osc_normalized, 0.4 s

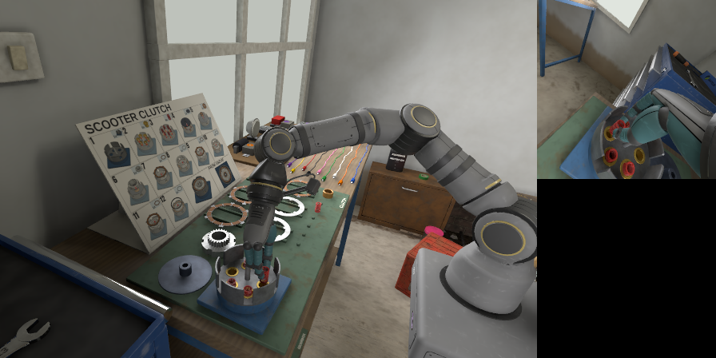R 451 256 905, -18 2 -98, 1 100 1, 4, tips 13 27 105, 13 50 106, 6 37 54. Base. Camera 303 620 1279, 35 -82 -45, -90 -42 7

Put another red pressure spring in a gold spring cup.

[0.004, -0.005, -0.007, -0.003, 0.014, 0.001, 1.00, 0.000, 0.000, 0.000, 0.000, 0.000, 0.000, 0.000, 0.000, 0.000, 0.000, 0.000, 0.000]
